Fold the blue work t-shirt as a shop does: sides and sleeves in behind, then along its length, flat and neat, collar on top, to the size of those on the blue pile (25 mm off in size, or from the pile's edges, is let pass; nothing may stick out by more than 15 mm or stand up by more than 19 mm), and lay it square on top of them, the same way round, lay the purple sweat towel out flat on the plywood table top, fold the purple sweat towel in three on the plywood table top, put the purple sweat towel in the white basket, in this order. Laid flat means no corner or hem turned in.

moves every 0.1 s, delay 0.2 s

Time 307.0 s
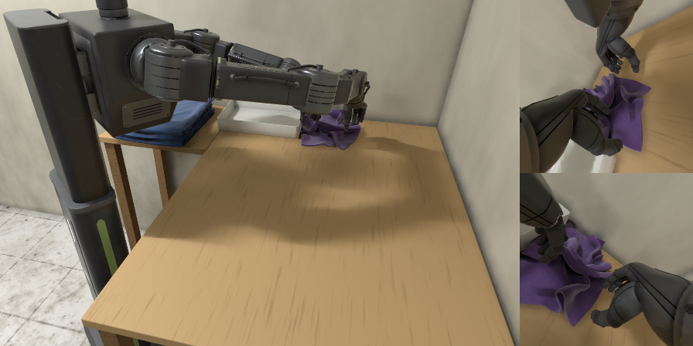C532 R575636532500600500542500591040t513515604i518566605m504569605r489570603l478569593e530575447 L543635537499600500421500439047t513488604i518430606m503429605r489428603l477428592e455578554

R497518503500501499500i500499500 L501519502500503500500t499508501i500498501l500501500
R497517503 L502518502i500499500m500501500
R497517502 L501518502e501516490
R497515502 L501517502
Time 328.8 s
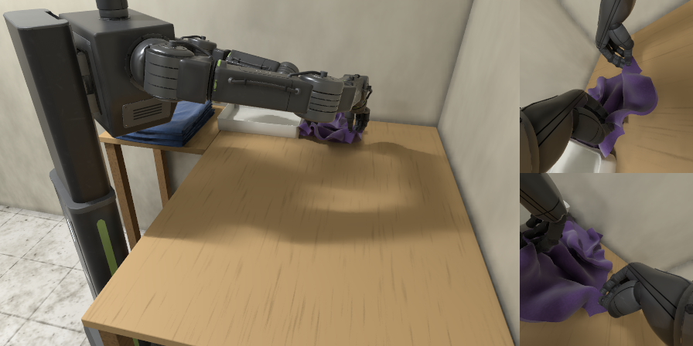C532 R575635524501600500545499590001t514537602i517550606m502550605r489543602l477544592e531575439 L544637538501600500411501454000t514462602i516449605m502450605r489455602l477454592e453584556

R489474478502503500500 L491475493501507499500i500523489
R488475477501503500500 L490476493500507499500
R488475477501504500500 L489475492500507498500m500513494
R487475477501504500500 L489475492500506498500
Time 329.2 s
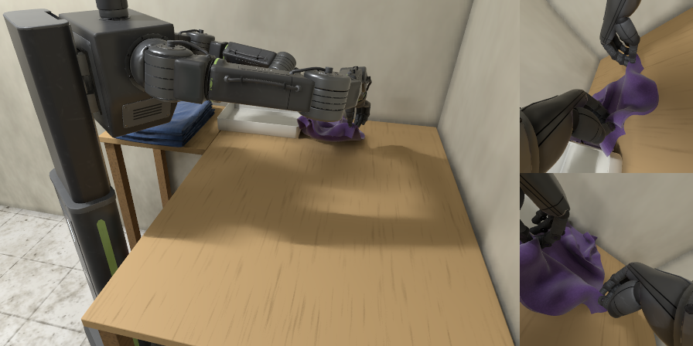C532 R573627517502600502548497588001t514537602i517550606m502550605r489543602l477544592e532570429 L542629535502600501408502461000t515463602i518450605m504450605r489456602l477454592e451580560

R486475478501504499500 L488475491500506498500r500501500
R486476478501503499500 L488475491501507499500t503468478i497524489l500501500
R485476479502503499500 L487476491501507499500
R485476480 L487476491501506499500e495486509
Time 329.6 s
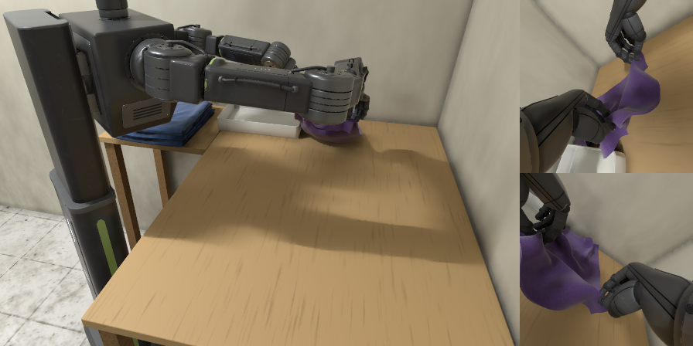C532 R569619510503600503552496586001t514537602i517550606m502550605r489543602l477544592e531567419 L538621533504600501406504467000t516462602i519450605m502452605r489456602l477455592e449577564

R484477481502503499500 L486476492500505498500t503468477m502512494r500501500
R483478483 L486476492500505498500i498525488e494482510
R481479484502503499500 L485478493500504497500e494480510
R480480485502502499500 L485479493500504498500i498525488e494481509
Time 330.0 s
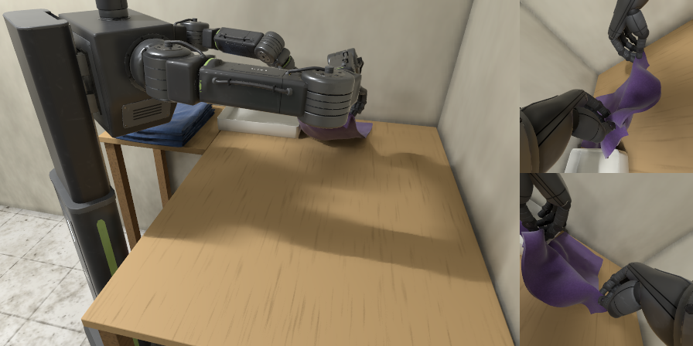C532 R564611503504600506554493584001t514537602i517550606m502550605r489543602l477544592e529564410 L535613530506600502404506474000t516462602i519450606m503452605r489457602l477455592e447573567

R479481486502502499500 L484480493500504498500e493484509
R479481487502502499500 L484480493501504498500
R479482488 L484482493501504498500e492486508
R480484489501502499500 L485482494500504498500e493480508
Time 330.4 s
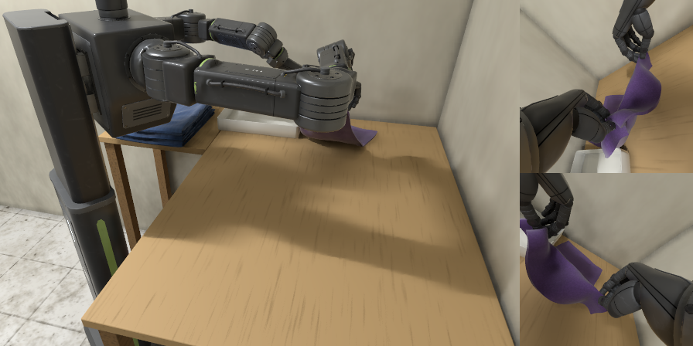C532 R558605499506599508556490582001t514537602i517550606m502550605r489543602l477544592e527562403 L530606527509600502403509479000t516462602i518449606m503452605r489458602l477456592e445567571

R480485490 L485484494500503498500t503468477e493482507
R481487490501502499500 L485486495500503499500e492486507
R483487492 L487486496500502499500l500501500
R484489493501502500500 L488488496500502499500
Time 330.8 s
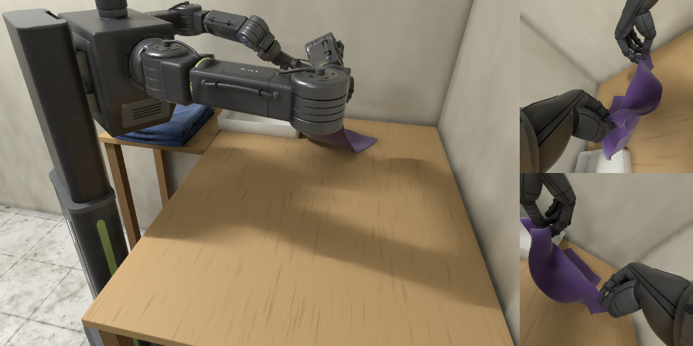C532 R552600495508599509558488581001t514537602i517550606m502550605r489543602l477544592e524561397 L525601525512599502402512483000t516461602i518449606m503452605r489458602l477456592e442561573

R486490494501501500500 L489489496500502499500
R487492495501501500500 L490491497500502499500
R491494497 L493494498
hold
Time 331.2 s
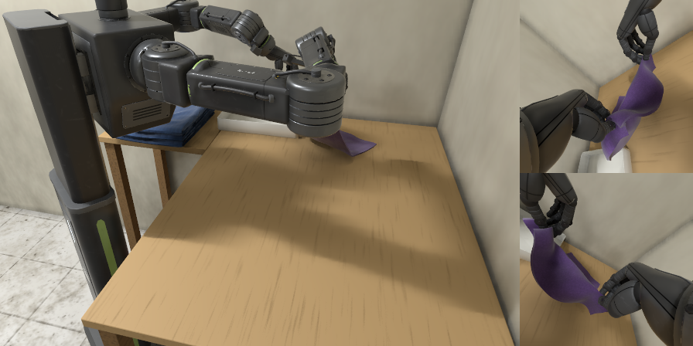C532 R547596493508599511559487579001t514537602i517550606m502550605r489543602l477544592e523560394 L522597524513599502402513485000t516461602i518449606m503452605r489458602l477456592e440559575

hold
hold
L498499500
hold
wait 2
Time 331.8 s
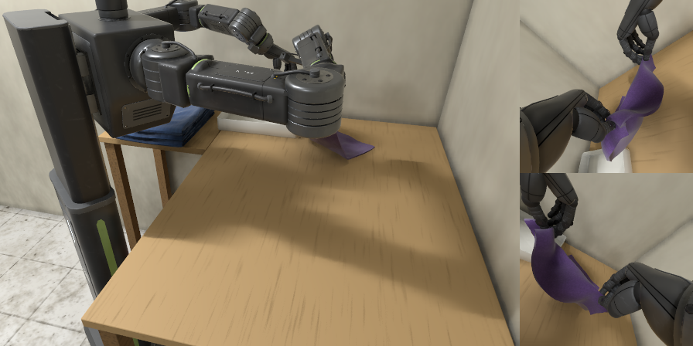C532 R546595492508599511559486579001t514537602i517550606m502550605r489543602l477544592e522560393 L521596524514599501402514486000t516461602i518449606m503452605r489458602l477456592e439558575

hold
R499498501 L499498500
R499495501e501492502 L499495500e501495499
R498489501e501487502 L498489500e500489500
R498482500e501480501 L498482500e500483500
R498476500e501476501 L498476500e500477500
R498470500e501471501 L498470500e500472500
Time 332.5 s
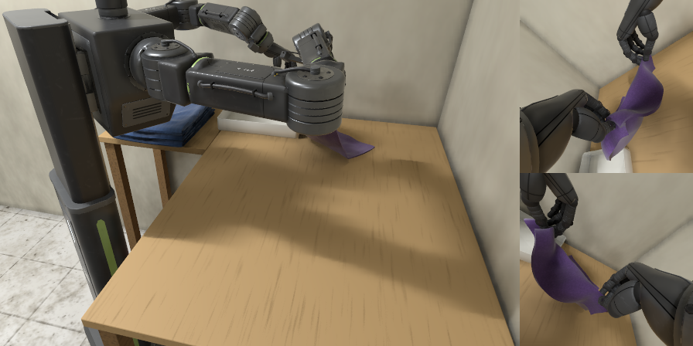C532 R546594492508599511559486579001t514537602i517550606m502550605r489543602l477544592e522558393 L521594524514599501402514486000t516461602i518449606m503452605r489458602l477456592e440556575

R498465500e501469501 L498466500e500468500
R498464500e501469501 L498464500e500467500
R499464500e501469502 L499465500e501469499
R499467500e501470501 L499468500e501470499
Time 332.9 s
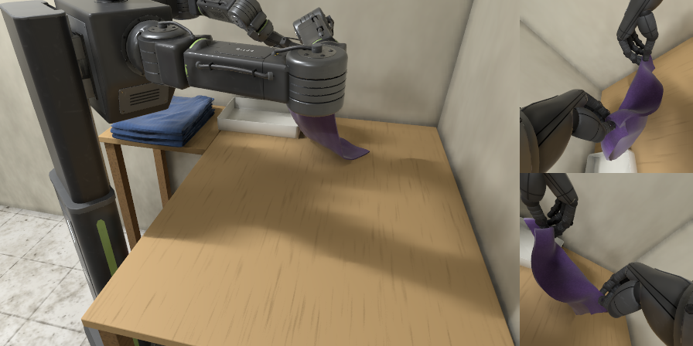C532 R546585492508599511559486579001t514537602i517550606m502550605r489543602l477544592e522549393 L521586524514599501402514486000t516461602i518449606m503452605r489458602l477456592e439548575

R499468500e501470501 L499468500e501470500
R498469500e501470501 L498469500e500470500
R498469500e501470501 L498469500e500470500
R498470500e501470501 L498470500e500471500
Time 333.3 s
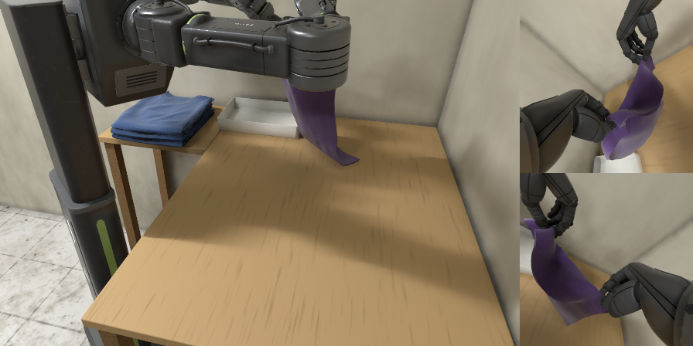C532 R546574492508599511559486579001t514537602i517550606m502550605r489543602l477544592e522539393 L521575524514599501402514486000t516461602i518449606m503452605r489458602l477456592e440537575

R498470500e501470501 L498470501e500471500
R498469500e501470502 L498469501e500471500
R498469500e501470502 L498470500e500471500
R498469500e501470502 L498469500e501470500
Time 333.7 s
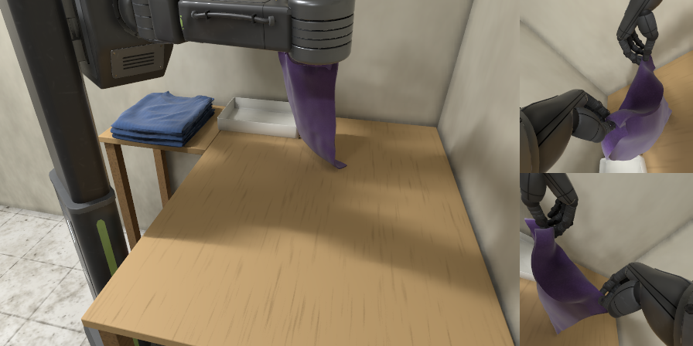C532 R546564492508599511559486579001t514537602i517550606m502550605r489543602l477544592e522529393 L521565524514599501402514486000t516461602i518449606m503452605r489458602l477456592e440527575

R498469500e501470502 L498469500e501470499
R499469500e501470502 L498468500e501470500
R499469500e501470502 L498469500e501470500
R498470500e501470502 L498470500e501471500
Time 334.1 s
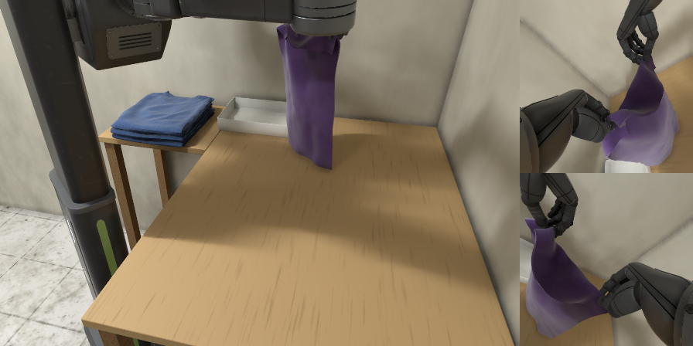C532 R545554492508599511559486579001t514537602i517550606m502550605r489543602l477544592e522519393 L521555524514599501402514486000t516461602i518449606m503452605r489458602l477456592e439517575

R498473500e501471501 L498473500e501472500
R498477500e501473501 L498478500e501476500
R498484500e502481501 L498484500e500482499
R498490500e501490502
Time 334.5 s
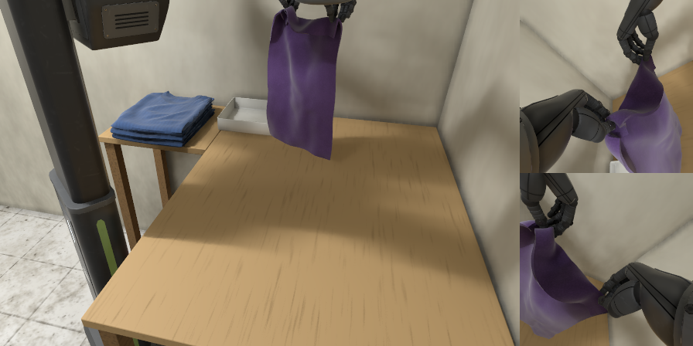C532 R546544492508599511559486579001t514537602i517550606m502550605r489543602l477544592e522509393 L521545524514599501402514486000t516461602i518449606m503452605r489458602l477456592e439507575

Re501497503
hold
hold
hold
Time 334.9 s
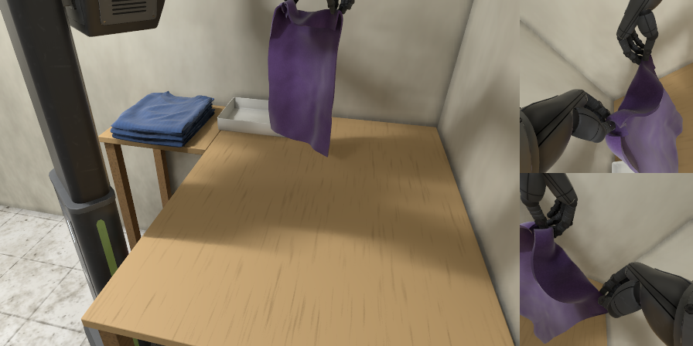C532 R546541492508599511559486579001t514537602i517550606m502550605r489543602l477544592e522504393 L521541523514599501402514486000t516461602i518449606m503452605r489458602l477456592e439503575

hold
R498499500
hold
hold
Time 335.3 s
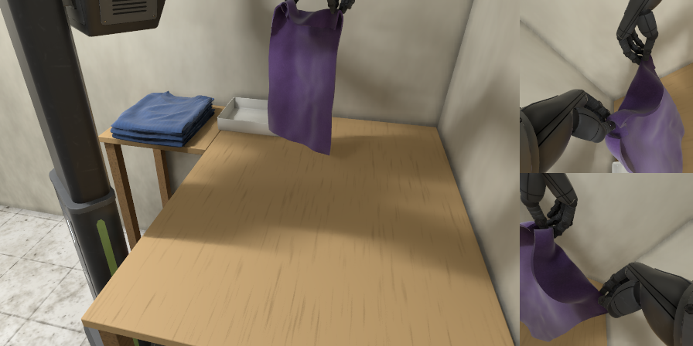C532 R546540492508599511559486579001t514537602i517550606m502550605r489543602l477544592e522504393 L521541524514599501402514486000t516461602i518449606m503452605r489458602l477456592e439503575

hold
hold
hold
hold
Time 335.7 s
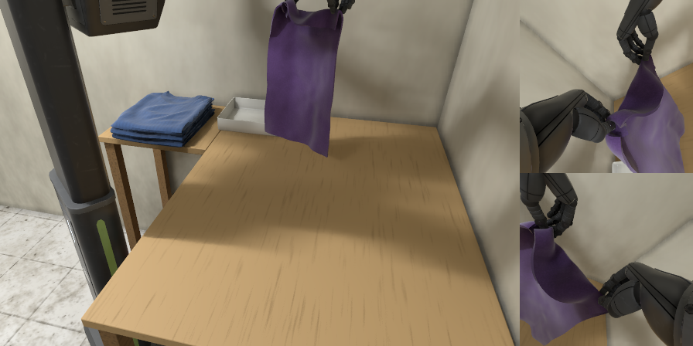C532 R546540492508599511559486579001t514537602i517550606m502550605r489543602l477544592e522504393 L521541524514599501402514486000t516461602i518449606m503452605r489458602l477456592e439503575

hold
hold
hold
hold
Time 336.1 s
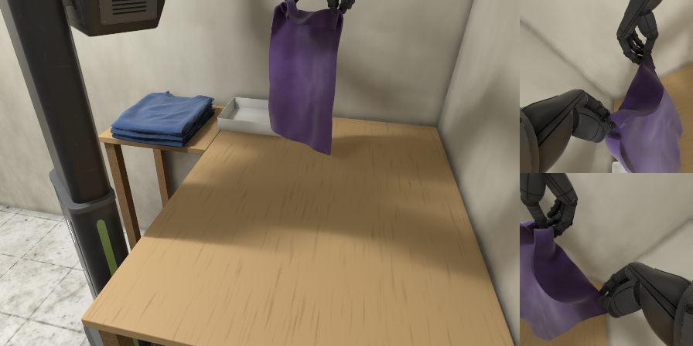C532 R546540492508599511559486579001t514537602i517550606m502550605r489543602l477544592e522504393 L521541524514599501402514486000t516461602i518449606m503452605r489458602l477456592e439503575

hold
hold
hold
hold
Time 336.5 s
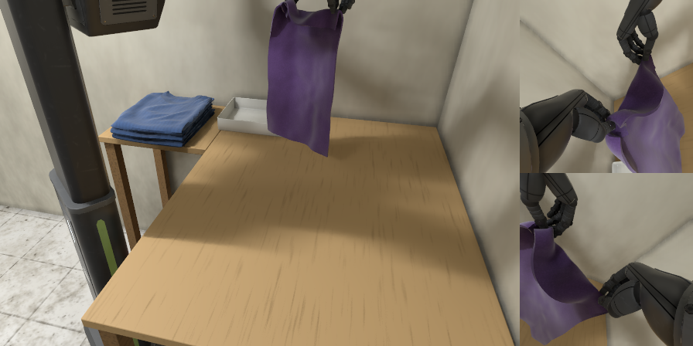C532 R546540492508599511559486579001t514537602i517550606m502550605r489543602l477544592e522504393 L521541524514599501402514486000t516461602i518449606m503452605r489458602l477456592e439503575

hold
hold
hold
hold
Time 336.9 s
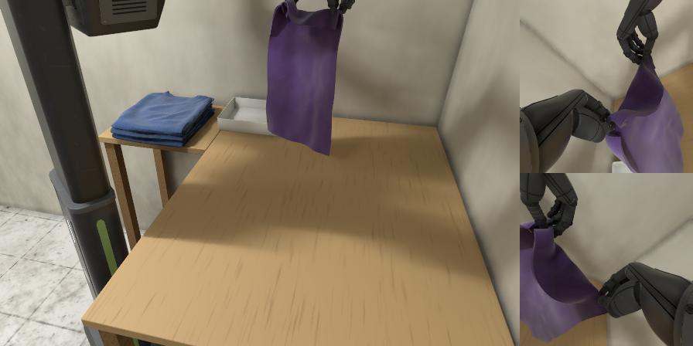C532 R546540492508599511559486579001t514537602i517550606m502550605r489543602l477544592e522504393 L521541524514599501402514486000t516461602i518449606m503452605r489458602l477456592e439503575

hold
hold
hold
hold
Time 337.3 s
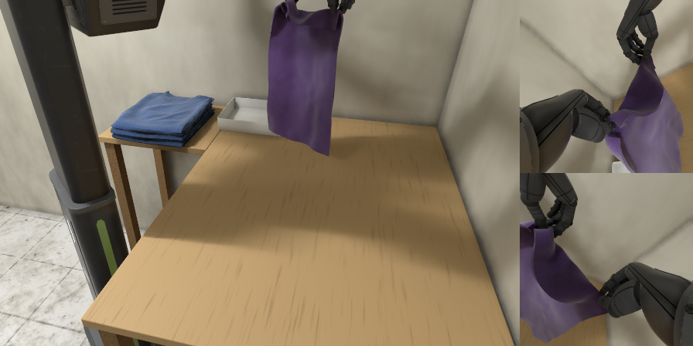C532 R546540492508599511559486579001t514537602i517550606m502550605r489543602l477544592e522504393 L521541524514599501402514486000t516461602i518449606m503452605r489458602l477456592e439503575

hold
B500500499
B499501493
B499502483
B498502472
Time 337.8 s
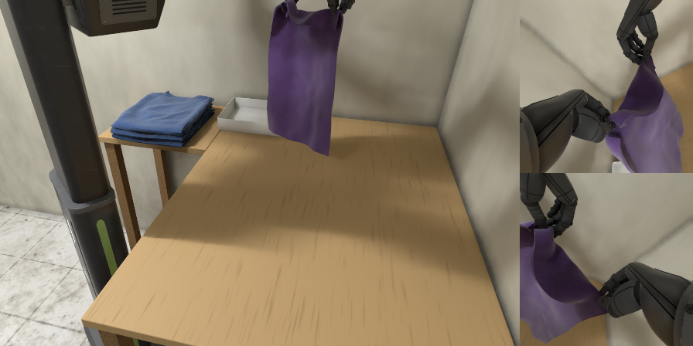C532 R546540492508599511560486579001t514537602i517550606m502550605r489543602l477544592e522504393 L521541523514599501402514486000t516461602i518449606m503452605r489458602l477456592e440503575

B497503462
B496504453
B495505444
B495506436
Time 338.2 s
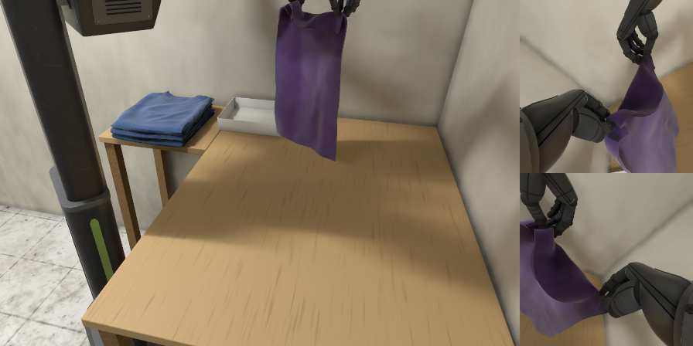C532 R546540480509599510567486573001t513537602i517550606m502550605r489543602l477544592e515504385 L525541513514599500401514495000t516461602i518449606m503453605r489458602l477456592e447503573

L498499501 B494507429
Ri499475488 B494507424
B494507421
B494508419
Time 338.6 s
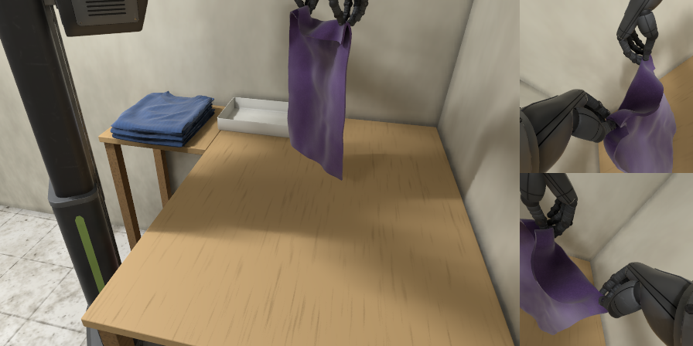C532 R544540454511599508579486559001t513537602i517550606m502550606r489543602l477544592e496504368 L529541491513599498402514514000t517461602i518449606m503453605r489458602l477456592e463503565

Rm502486493r500499500 B493508418
B493508418
B494507421
B495507425
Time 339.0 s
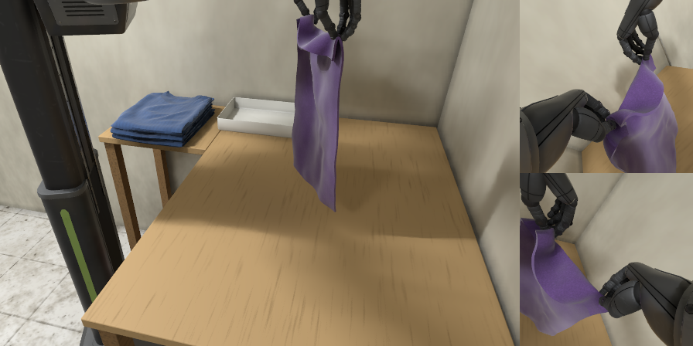C532 R534541423513599506591486539001t512537602i517550606m503551606r489543602l477544592e467504351 L528541463512599495408514537000t517461602i518449606m503453605r489458602l477456592e481503551

B495506430
B495506436
B495505443
Ri499475488 B496505452
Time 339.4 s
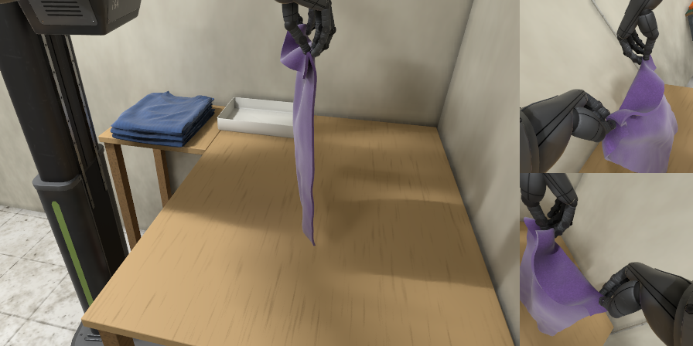C532 R518540399513599503597486518001t512537602i517550606m505551606r489542602l477544592e438504342 L522541439511599492418514556000t518461602i518449606m503454605r489458602l477456592e495503534

B497504462
B498502472
Rt507533478 B498501483
B499501493
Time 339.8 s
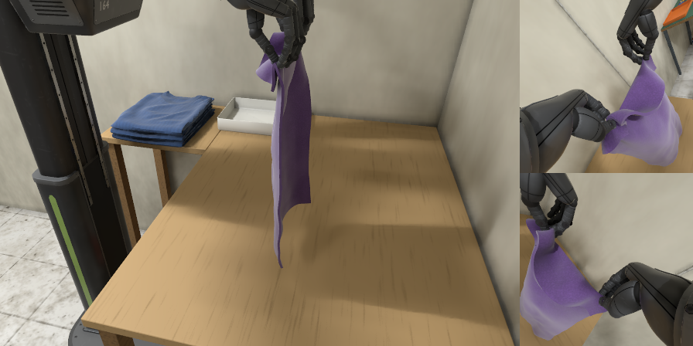C532 R506540385514599501599486505001t512537602i518549606m505551606r489542602l477544592e417504340 L515541425510599491427514566000t518461602i518449606m503454605r489458602l477456592e502503521

hold
Ri498475487m499485493l500499500
hold
Rm500484493
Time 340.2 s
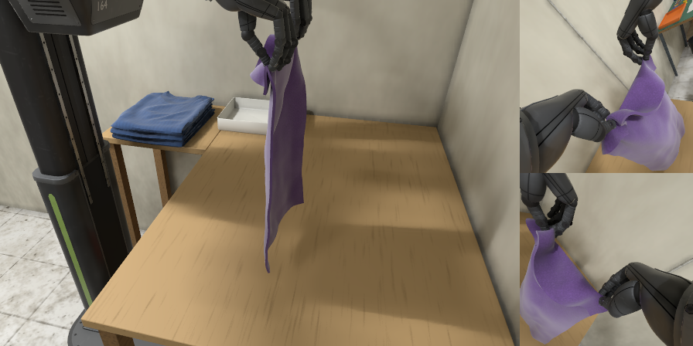C532 R505540384514599501599486503001t512537602i518549606m505551606r489542602l477544592e413504340 L514541422510599490428514568000t518461602i518449606m503454604r489458602l477456592e503503519

Rr500499500
hold
R499499502t507534477i497474487
hold
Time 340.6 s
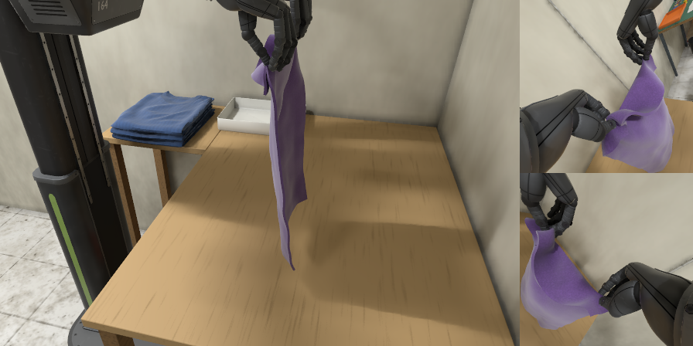C532 R505540384514599501599486503000t512537602i518549606m501551606r489542602l477543592e413504340 L514541423510599490428514568000t518461602i518449606m503454604r489458602l477456592e503503519

Rl500499500
hold
hold
hold
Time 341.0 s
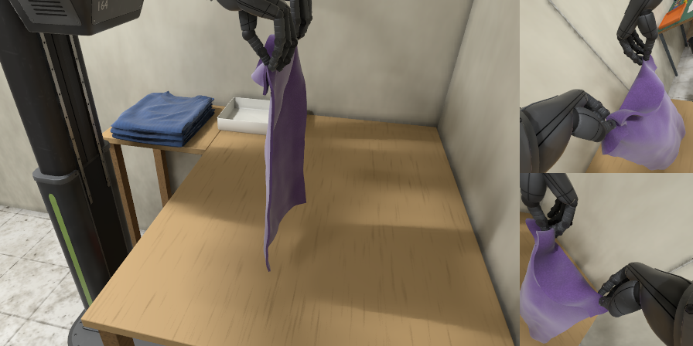C532 R505540384514599501599486503000t512537602i519549606m501551607r489541602l477543592e413504340 L514541423510599490428514568000t518461602i518449606m503454604r489458602l477456592e503503519

R503499503 L503499504
R508499506500500499500 L508498506499500499500
R513498508 L513498509
R516498510500500498500 L517498511499500499500
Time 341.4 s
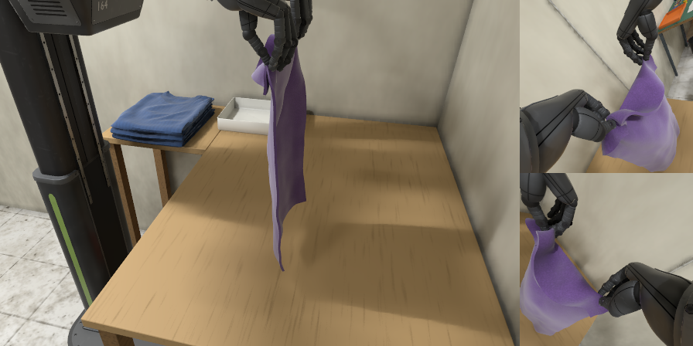C532 R505540384514599501599486503000t512537602i519549606m501551607r489541602l477542592e413504340 L514541423510599490428514568000t518461602i518449606m503454604r489458602l477456592e503503519

R519498511500501498500m503483492 L520498512499500498500
R521498512500501497500 L522498513498501498500
R523498513500501497500r500499500 L524497514498501498500
R525498514500500497500 L525497516498501498500
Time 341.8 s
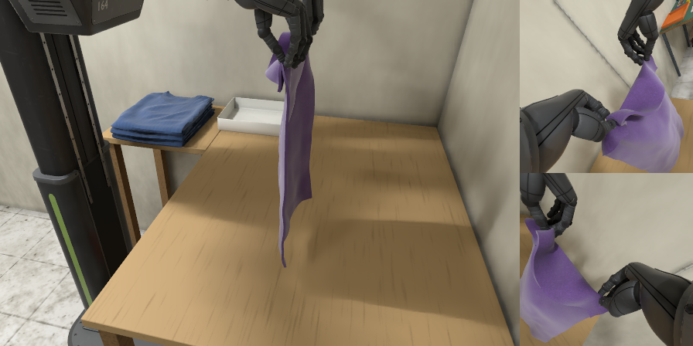C532 R511540387515599501599485503000t512537602i519549606m500551607r489541602l477542592e419504341 L520540426511599489428516568000t518461602i518449606m503454605r489458602l477456592e503503522

R527499516500500497500t506534477l500499500 L528498517498500497500
R528499516500500496500i497474487 L529499518498500497500
R529499517500501496500 L530499518498500497500
R529499517500501495500t506534476i497472486r500499500 L530499519497500497500e498502515
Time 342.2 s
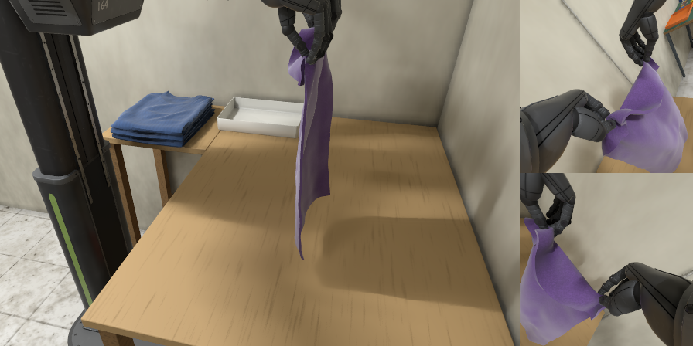C532 R520540391518598501598482502000t513538602i519549606m501545605r489540602l477542592e427505344 L529540430514598487429519568000t518461602i518449606m503454605r489458602l477456592e503504527

R530500518500500495500i497472486 L530500519497500497500e497501515
R529500518500500495500 L530500520497500496500
R528501518500500495500m504488494l500499500 L529501519497500496500
R527501518500500495500e527502517 L529501519497500496500
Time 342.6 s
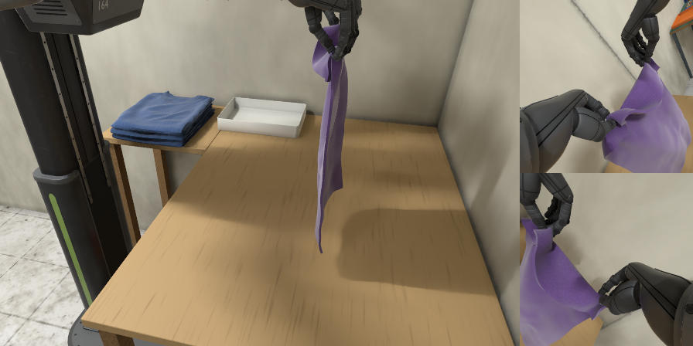C532 R531540396523597501597477502000t512539602i519549607m500546605r489540602l477541592e436506348 L540540436516597484430523568000t518460602i518449606m503454605r489458602l477456592e502505533

R527502517500500495500 L528502518497500497500
R525502516500500495500 L526502517497500497500
R523502515500500495500t504534476 L524502516497500497500
R521502514500500496500 L522502515497500497500
